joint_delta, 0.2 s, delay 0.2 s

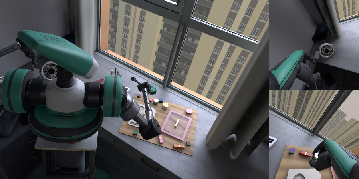R joints -9 41 6 106 10 -63 57, 453 -465 919, 17 -1 -99, 73 -67 13, 10, tips 15 29 125, 15 64 125, 6 44 74, -10 40 66, -21 39 60. L joints 71 77 -63 125 60 -78 58, 453 281 1142, 0 -1 -100, -99 -17 0, 23, tips 15 -21 124, 15 -73 126, 7 -44 74, -10 -40 66, -22 -39 60. Torso joints 381. Base. Camera -741 -182 2046, 73 -11 -67, -4 -99 13

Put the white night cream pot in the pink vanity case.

R487526548400481547506501t500501500i500500500m500500500r500500500l500500500 L501500500500500499500501t500500500i500500500m500500500r500500499l501500500 B500500500
